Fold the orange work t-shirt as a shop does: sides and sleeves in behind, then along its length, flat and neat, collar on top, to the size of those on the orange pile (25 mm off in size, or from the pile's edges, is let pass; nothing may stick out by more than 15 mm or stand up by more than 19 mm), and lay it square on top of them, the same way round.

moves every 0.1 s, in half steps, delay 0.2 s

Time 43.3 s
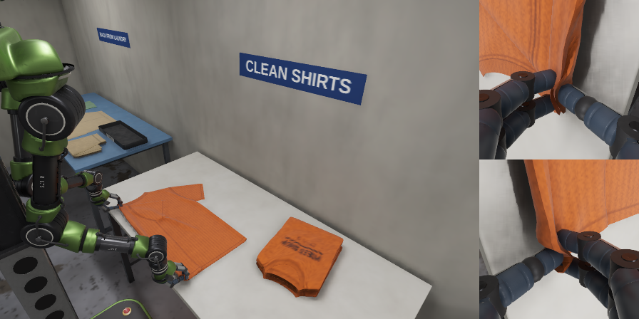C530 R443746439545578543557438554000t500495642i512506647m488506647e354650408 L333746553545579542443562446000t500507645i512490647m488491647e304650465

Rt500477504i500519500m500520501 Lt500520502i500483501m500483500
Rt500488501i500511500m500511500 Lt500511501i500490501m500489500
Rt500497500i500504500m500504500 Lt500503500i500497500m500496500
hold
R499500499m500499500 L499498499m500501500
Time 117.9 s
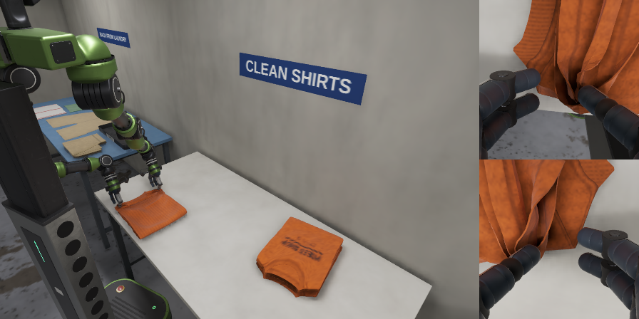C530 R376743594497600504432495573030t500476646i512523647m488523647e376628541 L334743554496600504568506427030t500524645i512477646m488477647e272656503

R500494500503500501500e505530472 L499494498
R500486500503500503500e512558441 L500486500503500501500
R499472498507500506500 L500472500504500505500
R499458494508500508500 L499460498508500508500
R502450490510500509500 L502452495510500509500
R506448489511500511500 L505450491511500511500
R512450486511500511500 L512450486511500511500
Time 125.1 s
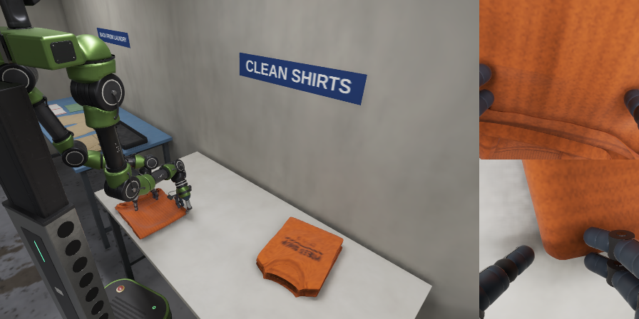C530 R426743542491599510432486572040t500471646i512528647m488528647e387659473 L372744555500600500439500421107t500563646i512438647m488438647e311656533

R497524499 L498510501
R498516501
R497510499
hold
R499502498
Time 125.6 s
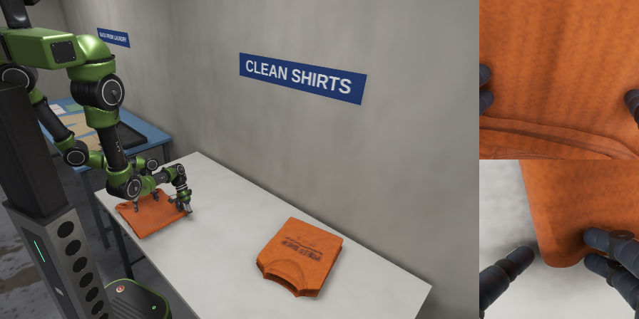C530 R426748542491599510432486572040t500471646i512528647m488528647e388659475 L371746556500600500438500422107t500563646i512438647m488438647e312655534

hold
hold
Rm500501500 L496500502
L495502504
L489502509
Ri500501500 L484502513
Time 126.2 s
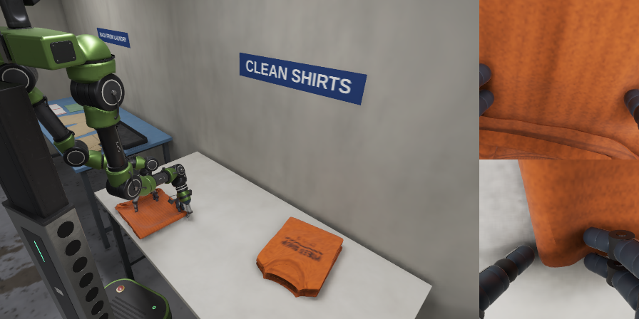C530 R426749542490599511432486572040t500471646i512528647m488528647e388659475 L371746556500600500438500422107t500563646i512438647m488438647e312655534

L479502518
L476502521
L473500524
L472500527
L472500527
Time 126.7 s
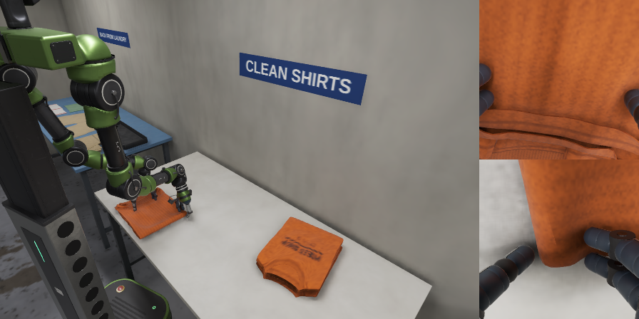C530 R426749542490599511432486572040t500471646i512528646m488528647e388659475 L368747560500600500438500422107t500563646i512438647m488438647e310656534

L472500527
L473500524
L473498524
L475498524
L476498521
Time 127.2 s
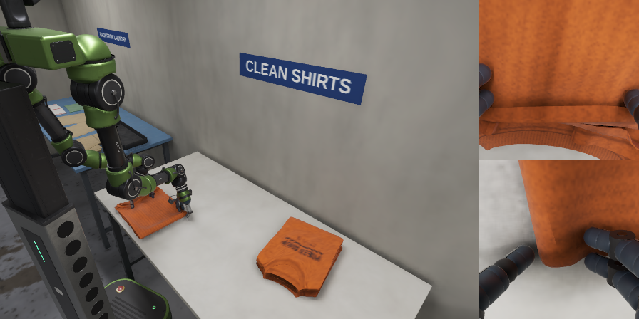C530 R426749542490599511432486572040t500471646i512528646m488528647e388659475 L362747565500600500438500422107t500563646i512438647m488438647e307656535

Ri500500501 L483500516
L489500511
L494500507
hold
hold
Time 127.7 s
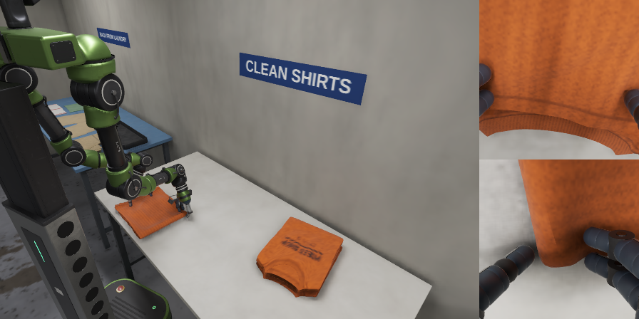C530 R426749542490599511432486572040t500471646i512528647m488528647e388659475 L359747569500600500438500422107t500563646i512438647m488438647e306656536

hold
hold
hold
Ri500501500 L499498498
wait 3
L498496501t500492500i500508500m500507500
L496490502501498497500t500489500i500512500m500511500
L491480504505496496500t500489500i500512500m500511500
L487472505507492495500t500489500i500512500m500511500
L486468504508486494500t500489500i500512500m500511500
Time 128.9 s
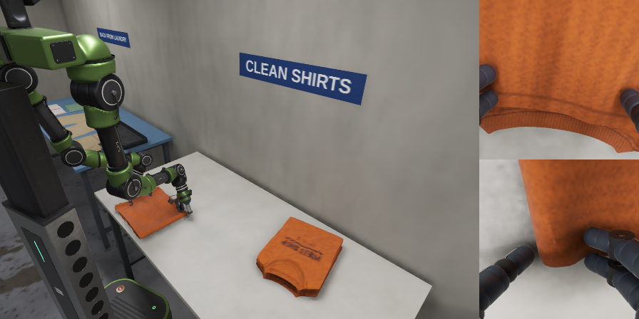C530 R426749542490599510432486572040t500471646i512528647m488528647e388659475 L359746569501600501438501421091t500555646i512447647m488446647e305657535

L489466500508482494500t500489500i500512500m500511500
L490468491508478494500t500489500i500512500m500511500
L493468483510474493500t500488500i500512500m500512500
L496468471510470493500t500489500i500505500m500512500
L500470463511468495500t500495500i500505500m500506500
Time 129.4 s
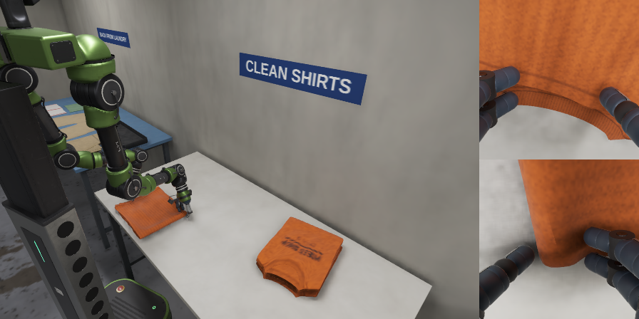C530 R426749542490599511432486572040t500471646i512528647m488528647e388659475 L357740569504600506447508415058t500539646i512464647m488462647e298658529

L503472455511466495500i500501500m500501500
L505474450511464495500t500489497i500510498m500508498
L505478446509464496500t500497500i500503500m500502500
L507480440509464496500t500492498i500506499m500507499
L509484440507464497500t500503501i500498501m500498501
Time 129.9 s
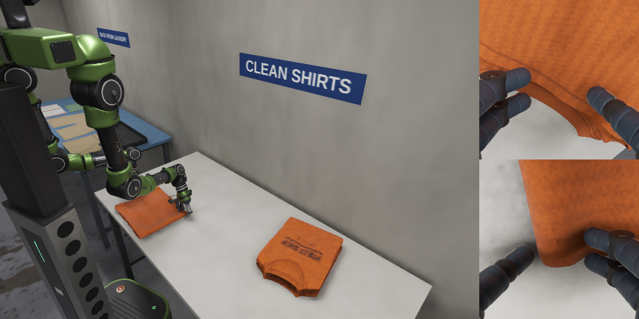C530 R426749542490599511432486572040t500471646i512528647m488528647e388659475 L357734562505599516469516406036t500527645i512473646m488473646e289659523

L511488439506464498500m500498500
L512492441502464499500
L513496443500464500500t500502500m500499500
L514498440499462498500
L515500439499462498500
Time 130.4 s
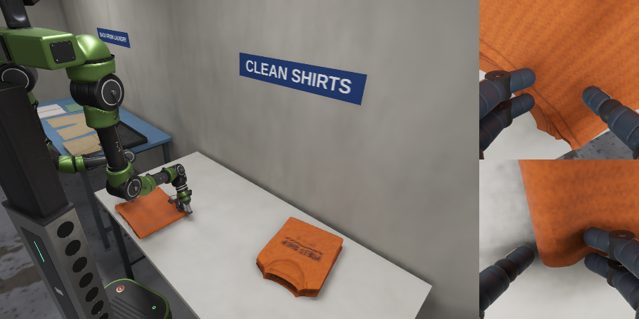C530 R426749542490599511432486572040t500471646i512528647m488528647e388659475 L360731550501598521493521402038t500528645i512473647m488472647e283659520

Rm500499500 L516500436499462498500
L519500433497462499500
L520500430497462499500
Rm500501500 L524500429497462497500
Ri500501500 L526500428497462497500
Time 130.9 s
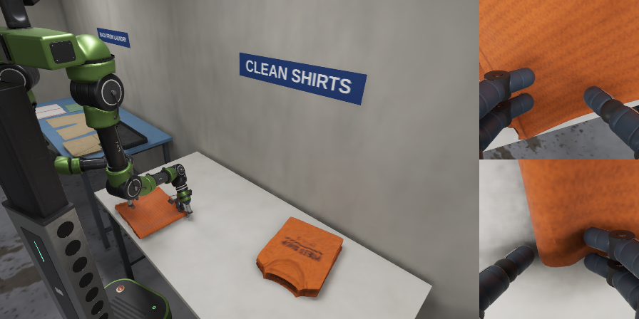C530 R426749542490599510432486572040t500471646i512528647m488528647e388659475 L363731538495598520520521404039t500529645i512472647m488472647e280659520

L529500429497464497500
L530500428497466497500
L533502429497468497500
L538504430495468498500
L542508430495470498500
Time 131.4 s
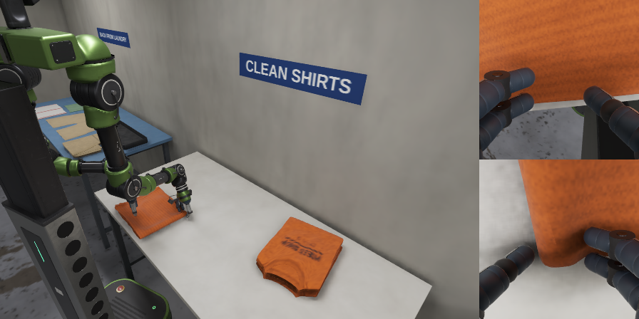C530 R426749542490599510432486572040t500471646i512528646m488528646e388659475 L369731524492598517544519412039t500529645i512472647m488472647e281659522

L545512431497474497500
L543516432497476497500
L542518436497480497500
L537518445497482497500
L532516454497486497500
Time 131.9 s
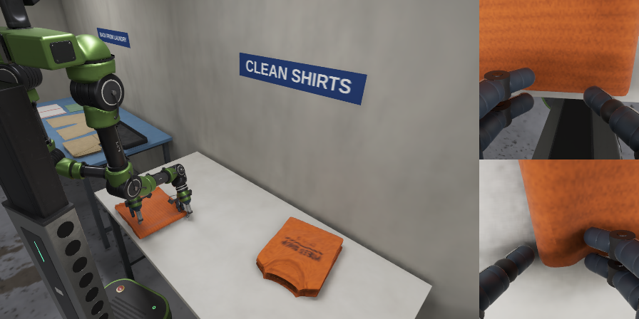C530 R426749542490599510432486572040t500471646i512528646m488528646e388659475 L377734510490599513560517422039t500529645i512472647m488472647e289659522

L526512463497488497500
Ri500500501m500500501 L518508475
L511506485499496498500
hold
hold
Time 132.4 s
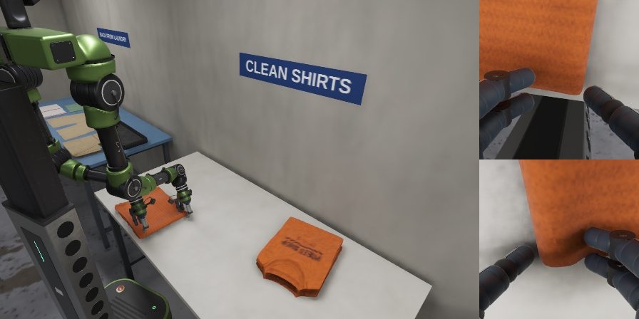C530 R426749542490599511432486572040t500471646i512528647m488528647e388659475 L383737502490599510567515427039t500529645i512472647m488472647e294659521

Ri500500499
Rm500500499
hold
hold
Ri500500501
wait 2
L499502498
R497500499500500500500 L499506498
L500514496
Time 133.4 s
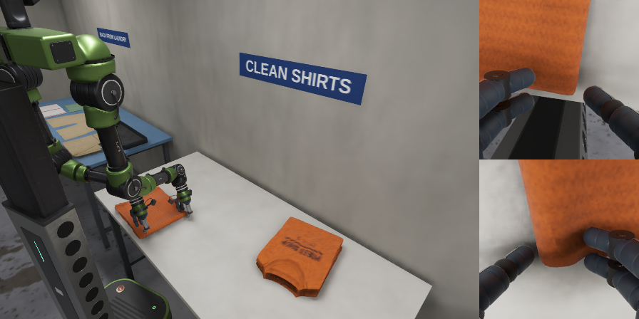C530 R426749542490599510432486572040t500471646i512528647m488528646e388659475 L384737501490599510568514428039t500529645i512472647m488472647e295659521

R497500499501500502500m500501501 L500522496503500501500
L500528496
R499502498503500501500i500501500 L501530497503500501500
R499502498503500501500 L501532497503500501500
R499502498503500503500 L501532497503500503500
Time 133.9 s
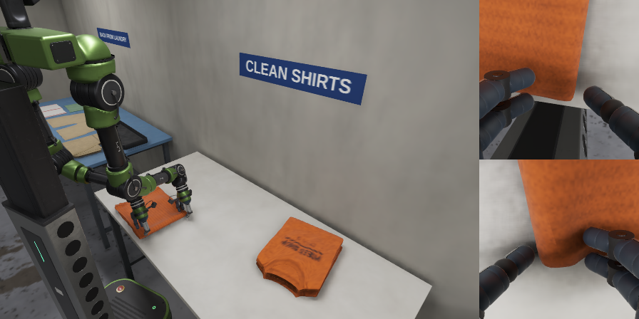C530 R426749542489599511432485572040t500471646i512528647m488528647e388659475 L384742501489599512567516428039t500529645i512472647m488472647e297659521

R497502499503500503500 L499532498
R497504499503500503500 L499530498503500503500
R497504499503500503500m500499500 L499524498
L497518499503500503500
hold
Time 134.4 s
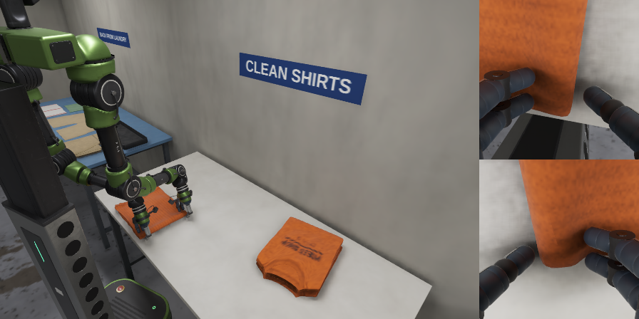C530 R426749542488598513433482572040t500471645i512528646m488528647e387659474 L385748500487598514567518428039t500529645i512472647m488472647e301658520

hold
L498504501500500500500t500501501
hold
Rt500499501i500500501 Lt500502501
hold
Rm500500499 Lt500503501i500500499
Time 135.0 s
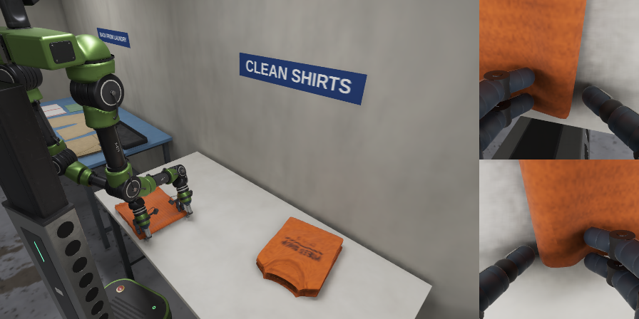C530 R426749542488598514433482572040t500471645i512528647m488528647e387659474 L385749500487598514567519428038t500527645i512472647m488472647e301658520

Rt500505500i500494499m500494499 L496504502t500496501i500506500m500505500
R496504500503500503500m500495500 L494504502503500503500i500505500
R496504502504500505500t500505500i500494499 L493504505t500495500i500505500m500505500
R494504502505500507500t500505500i500495500m500496500 L493504505504500505500t500495500i500505500m500505500
R495504504507500506500t500504500i500495500m500495500 L492504506505500507500t500495500i500505500m500505500
R493504505507500506500t500504500i500495500m500495500 L492502506507500506500t500495500i500505500m500505500
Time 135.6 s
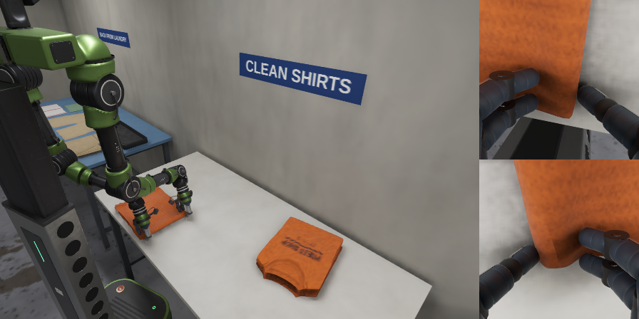C530 R425749542486598515433479571029t500477645i512523646m488523647e387659474 L384749500486598515567520428028t500522645i512477647m488477647e302658520

R493502505507500506500t500504500i500495500m500495500 L492502506508500508500t500495500i500506500m500506500
R493502503507500506500i500495500m500495500 L493502505507500506500t500495500i500506500m500506500
R493502503507500506500t500504501i500495500m500495500 L493502505507500506500t500495500i500506500m500506500
R493502503507500506500i500494500m500495500 L493502505507500506500t500495500i500506499m500506499
R493504505507500506500t500504500i500494499m500494499 L492502506507500506500t500495500i500507499m500507499
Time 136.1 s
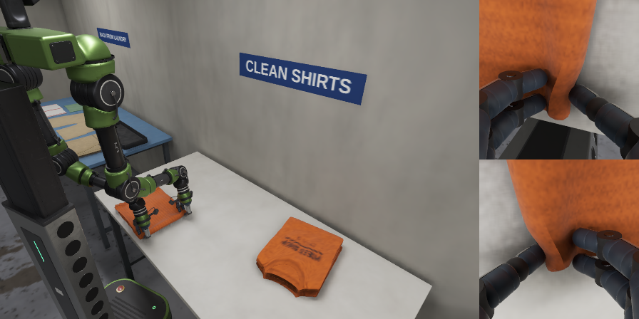C530 R424749543482596519434474570019t500481645i512519647m488517647e387659473 L383749501482597519566526429015t500516646i512483647m488484647e303658519

R493504505505500507500t500505500i500494500m500494500 L492502506505500507500t500494499i500507499m500507499
R493504503504500505500t500505500i500494500m500494500 L492502506505500507500t500494500
R494502502504500505500t500505500i500494500m500495500 L493502505504500505500t500499499i500506499m500506499
R494502502t500506499i500493499m500494499 L494502502504500505500t500499499i500507499m500506499
Rt500501499i500492499m500493499 Lm500506499
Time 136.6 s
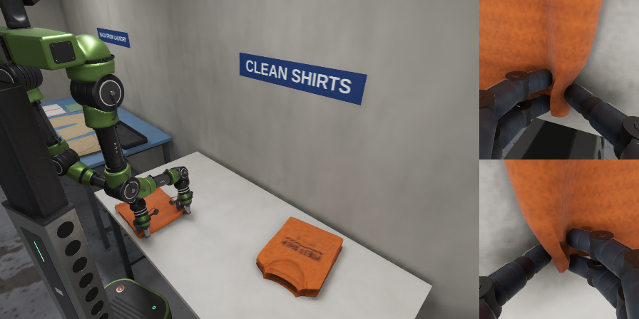C530 R424749544478595523435468569009t500486646i512513648m488511647e387659472 L383749503479595523565531431008t500513647i512487647m488489647e305658519

Ri500497499m500493499 Li500507499m500506499
Rm500493499 Li500502499m500507499
R497504499m500492499 Lt500498499m500507499
Rt500501500i500497499m500497499 Li500503499m500503499
Rt500511495i500490496m500490495 Lt500488495i500511496m500510495
Rt500521490i500482492m500482490 Lt500479490i500519492m500517491
Rt500528485i500477489m500477487 Lt500472484i500524488m500523487
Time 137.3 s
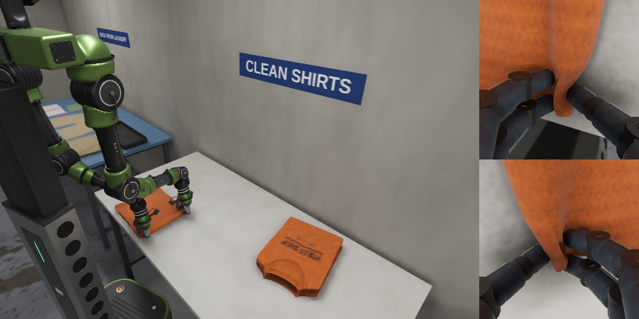C530 R423749545478594524435467569008t500485646i512512647m488507648e387659472 L382749503477594524564533431007t500515646i512488647m488492648e306657518

Lt500473485
Lm500521489
Rt500525486
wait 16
R499500498 L496498502
R499488498e500484500 L496486502e496484502
R499472498e500468500 L496472502e498468501
R500460500e501456502 L498460501e500456500
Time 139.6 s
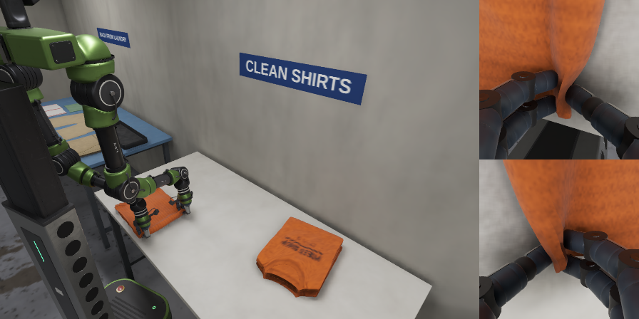C530 R423748545477594524435467569003t500488644i512509646m488506647e387659472 L382748503477594524564533431003t500513645i512491646m488493647e305657518

R498462501e501460502 L497462499e500460500
R497474499e500474500 Le500474500
hold
hold
hold
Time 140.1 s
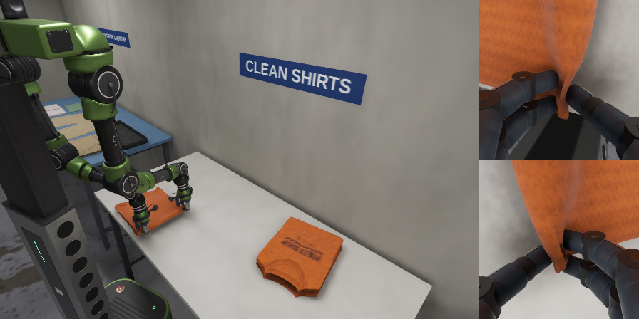C530 R423743545478595524435467569002t500487644i512508646m488506647e387652472 L382742503477594524564533431003t500513645i512492646m488493647e305651518

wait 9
R498498501 L497498499
R498496501 L496496502
R496492502 L493494505
R494490502 L490490507
R493486505500502500500 L487486510
R492482508 L484484513500502500500
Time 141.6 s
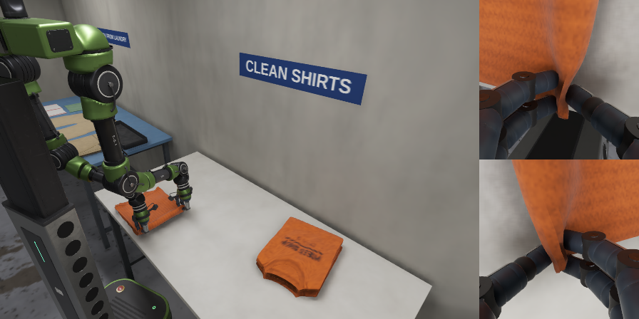C530 R423742545478595524435467569002t500487644i512508646m488506647e387652472 L382742504477594524564533431003t500513645i512492646m488493647e304651519

R491478508500504500500 L481480517500504500500
R489474509 L480476519
R488470512500504500500 L478472525500504500500
R488466514500506500500 L475468528500506500500
R487462514500508500500 L474464531500508500500
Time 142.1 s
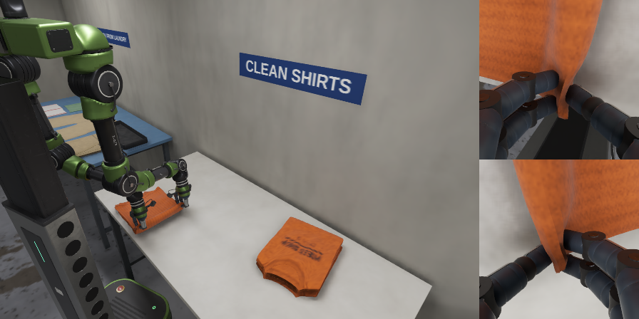C530 R422737547478595524437467570002t500487644i512508646m488506647e386652472 L378737507478594524563533430003t500513645i512492646m488493647e299652520

R487458514500508500500 L470460532502508499500
R488454514503510501500 L471454534503510501500
R491452515503510503500 L470452537503512503500
R493448514507512506500 L473448538507512506500
R495446513509514507500 L473448538510514509500
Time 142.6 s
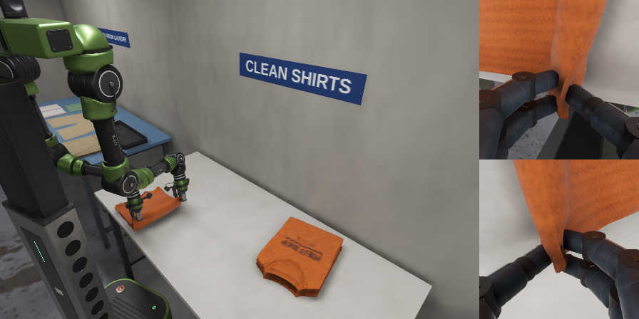C530 R420729550479594526442467574002t500487644i512508646m488506647e386652471 L373729514479594526558533426003t500513645i512492646m488493647e290652522

R497446512513516510500 L475446539515516509500
R497446512515516511500 L477446538515516511500
R496446510518516512500 L479446537518516512500
R496446510518516512500 L479448537519516514500
R495448509518518512500 L479450537521518513500
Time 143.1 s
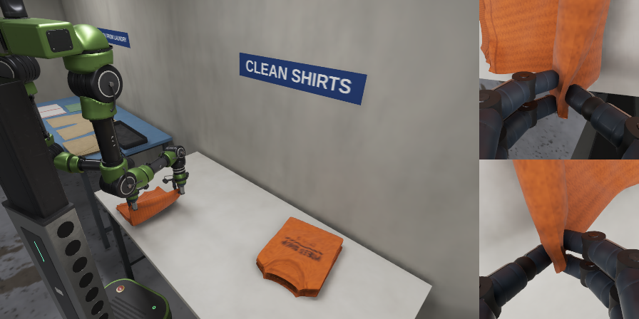C530 R419718553477590537452457576002t500488644i512508646m488506647e385652469 L368718523477590536548543424003t500513645i512492646m488493647e287652522

R494450507517518510500 L481450536520518511500
R495452504519518509500 L481452536519518509500
R495454504519516509500 L481454536519518509500
R495456504519516509500 L481458538519518509500
R494458502518518507500 L482458538519516509500
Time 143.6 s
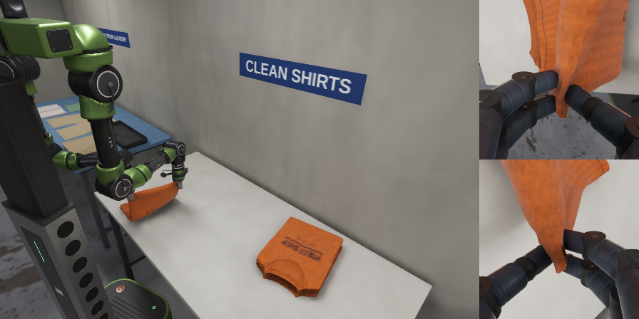C530 R418708555476583551465444575002t500488644i512508646m488507647e382652465 L365708531477583551535556425003t500512645i512492646m488493647e286652522

R494458502518518507500 L483460538519516509500
R494460502520518507500 L483460538521516508500
R494462502520518507500 L485462537520518507500
R494462502520518507500 L484462535520518507500
R494462502520518507500 L484462535520518507500
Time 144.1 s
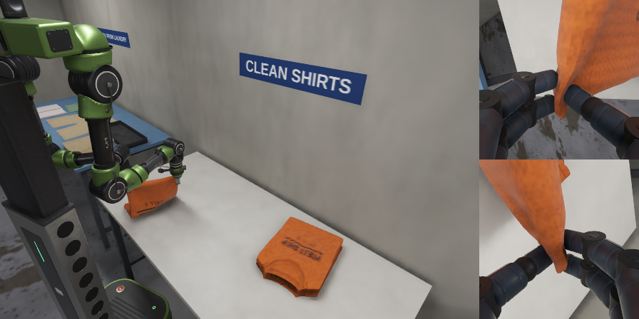C530 R417700556479574564477433570002t500488644i512508646m488507647e379651460 L362700539479574564523567430002t500512644i512491646m488493647e284652523

R494462501520518507500 L485462537520518507500
R494462501522518506500 L485464537521518504500m500522488
R494462501521518504500 L486464539521518504500
R494462502521520504500 L486464539521520504500
R494462502519520503500 L484462539521520504500
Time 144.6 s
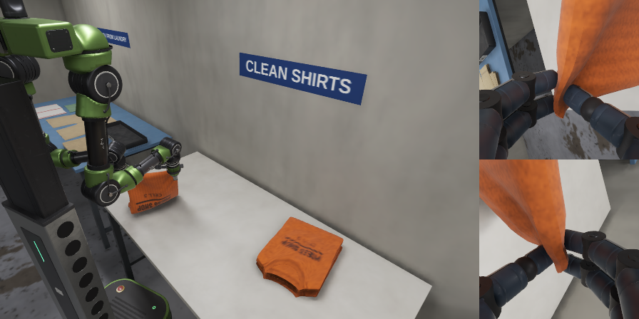C530 R417693557486563576488423562002t500488644i512508646m488507647e374650454 L359693547486564576512577438002t500511644i512491647m488493647e280652523

R493462503519520503500 L484462539519520503500
R493462503518520501500 L484462539519520503500
R490460502518520501500 L484460539518520501500
R489460500520520500500 L484460539520520500500
R487460499520520500500 L484460539520520500500
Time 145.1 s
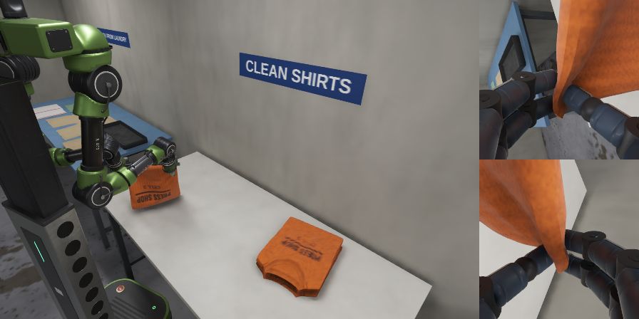C530 R416685558496553585497415553002t500489644i512508646m488507647e371648448 L357685556496553585502585447002t500511644i512491647m488493647e273651523

R484460498520520500500 L485460541519522498500
R483460496517522499500 L485460541517522499500t500476487
R481460497517522499500 L485460541517522499500
R480460498516522497500 L486460543517522499500
R479460496516522497500 L486460543516522497500
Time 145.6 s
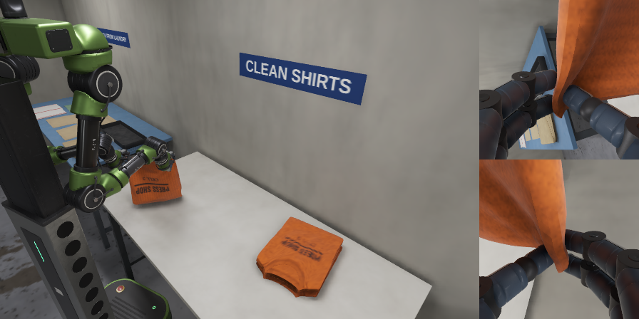C530 R413676558509542590504409542002t500489644i512508646m488507647e369644439 L354677565509542590496591458002t500511644i512491647m488493647e265649522

R477458497516522497500 L486460543516522497500
R477458497514522498500 L486458543514522498500
R478458499514522498500 L488458542514522498500
R478458499512522497500 L488458542512522497500
R478460500512520497500 L489460541512522497500
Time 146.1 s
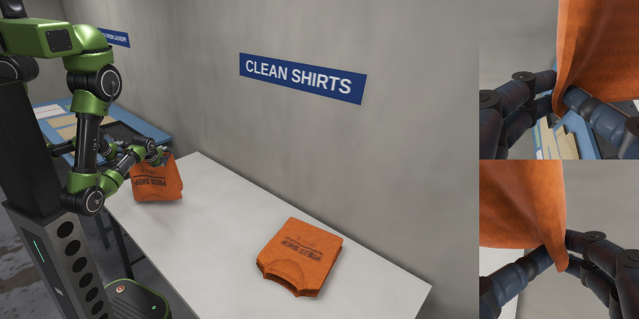C530 R409668558524533591508405531002t500489644i512508646m488507648e375641430 L352668574524533591492594468002t500511644i512491647m488493647e256646519

R479462502509520496500 L490462539509520496500
R480466504507518497500 L491466536507518497500
R480468504506516498500 L492470532506516498500
R482474503504514500500 L492472527506514498500
R486476502504512500500 L493476525506510498500
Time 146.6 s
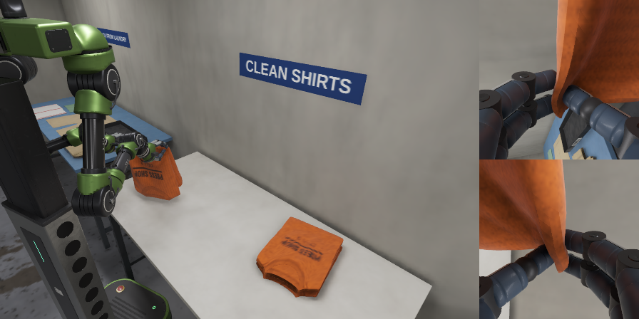C530 R405661559537526589510404525002t500489644i512508646m488507648e387641428 L351661581537527589490596475001t500511644i512491647m488493647e251644510

R487480501504510498500 L495480519504508498500
R489484500504508498500 L495484515504506498500
R492488501 L498490510502506499500
L499492507
hold
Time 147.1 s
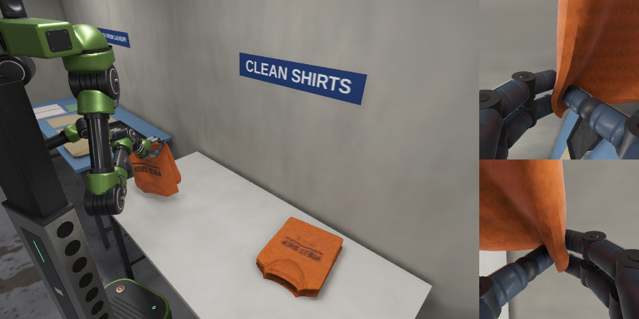C530 R403657559543524587511403521002t500489644i512508646m488507648e393642430 L350657585543524587489597478001t500511644i512491647m488493647e251643505

hold
hold
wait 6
B500499500
B499495500
B497490499
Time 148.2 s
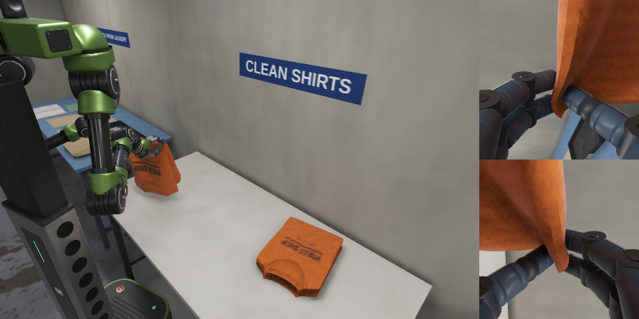C530 R403656559543524587511403521002t500489644i512508646m488507648e393642431 L350656586544524587489597478001t500511644i512491647m488493647e252643504

B496484498
L504498494 B495479497
B494473497
B492468497
B491463497
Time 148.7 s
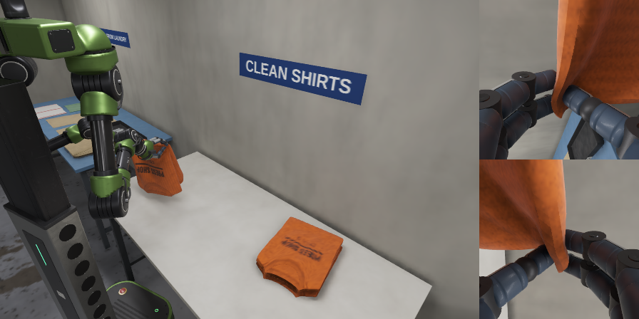C530 R410656553544524586511403521002t500489644i512508646m488507648e400642424 L358657580544524586489597478001t500511644i512491647m488493647e259643499

B490459496
B489455495
R503500497 B488451494
B487447494
B486443494
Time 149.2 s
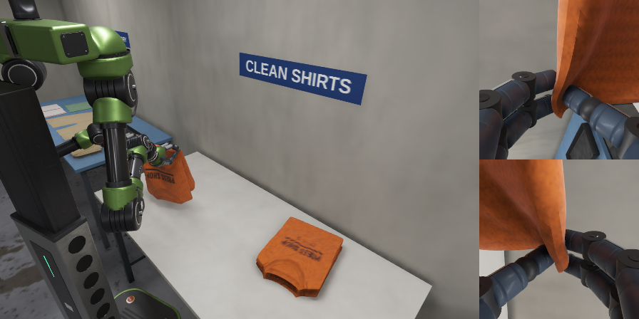C530 R429656536546524586511403521002t500489644i512508646m488507648e417642408 L377657564546524586489597479001t500511644i512491647m488493647e277643485

B486440494
B485437494
B484435493
B483433493
B483431493
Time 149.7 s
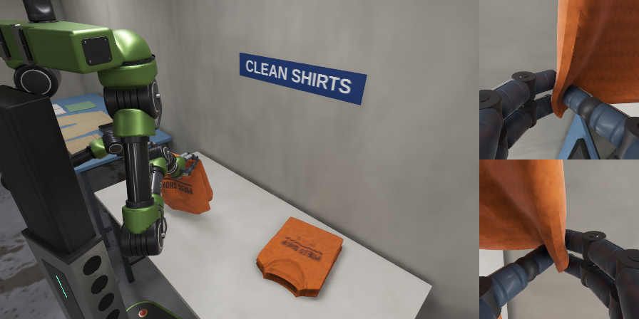C530 R456657512547524585512403521002t500489644i512508646m488507648e440642384 L404657541548524585488597479001t500511644i512491647m488493647e302643464

B483430493
B483430492
B483429492
B483429492
B483430493
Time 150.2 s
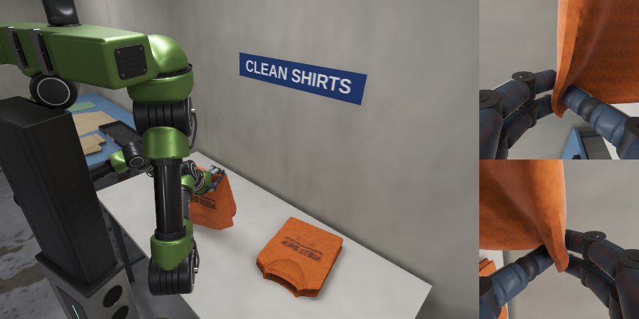C530 R486657482550524583512403520002t500489644i512508646m488507648e466642355 L435657513550524583488597479001t500511644i512491647m488493647e331643439

B483431493
B483432493
B484434493
B484437493
B485439493
